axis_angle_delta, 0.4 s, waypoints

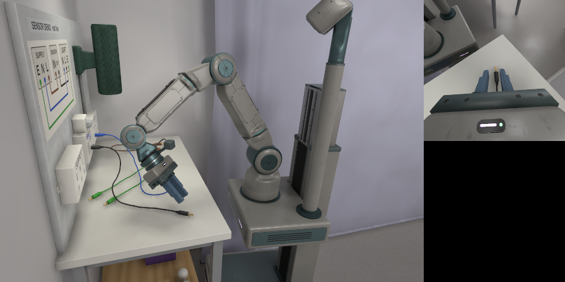R 387 215 65, -61 26 -75, 40 92 0, 25. Base. Camera 412 929 507, -15 -93 -35, -99 14 3

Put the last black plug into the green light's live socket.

position: -0.2 0.5 -5.3; rotation: 0.42 0.91 -0.05 8.3
base: 0.0 0.0 0.0
